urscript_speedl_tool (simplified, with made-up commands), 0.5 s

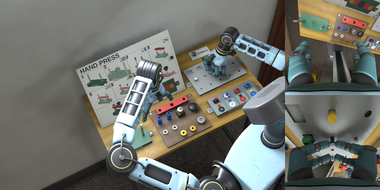R 163 1450 1015, -34 93 -16, 43 0 -90, 8, tips 19 -12 109, 19 13 109, -19 11 108, -19 -11 109. L -83 1214 717, 0 100 0, 77 0 64, 112, tips 19 66 131, 19 -66 131, -19 -66 131, -19 66 131. Base. Camera 1458, -9 84 53, 99 11 0

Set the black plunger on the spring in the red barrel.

right: speedl(in_tool([-0.011, 0.048, -0.049, 0.00, 0.00, 0.00]), a=5)
right: rq_move(255)
right: set_thumb([0.000, 0.003, -0.002])
right: set_index([0.000, -0.002, -0.002])
right: set_middle([0.000, 0.000, 0.000])
right: set_ring([0.000, 0.000, 0.000])
left: speedl(in_tool([0.000, 0.000, 0.000, 0.00, 0.00, 0.00]), a=5)
left: rq_move(0)
left: set_thumb([0.000, 0.000, 0.000])
left: set_index([0.000, 0.000, 0.000])
left: set_middle([0.000, 0.000, 0.000])
left: set_ring([0.000, 0.000, 0.000])
set_base([0.000, 0.000, 0.000])
